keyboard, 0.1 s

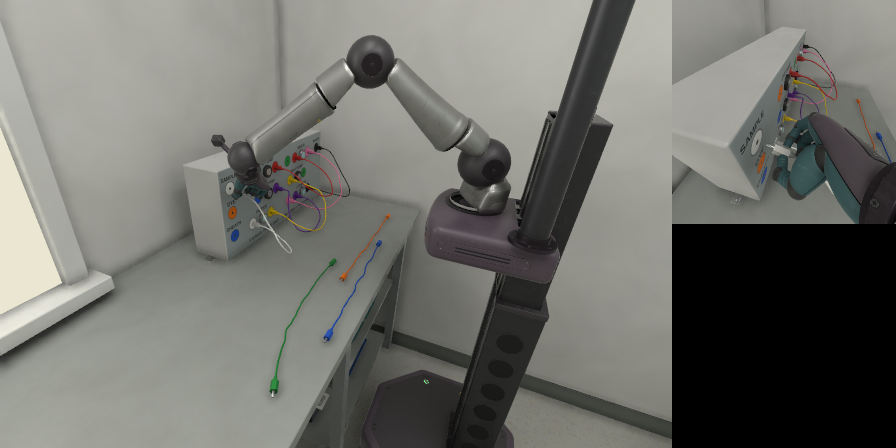R -265 399 943, -48 84 25, 45 0 89, 2, tips 19 35 105, 18 58 107, 6 46 61, -10 44 55, -23 43 49. Base. Camera 1455, 2 45 89, 100 -4 0

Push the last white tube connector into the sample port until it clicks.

> a1 w1 x2
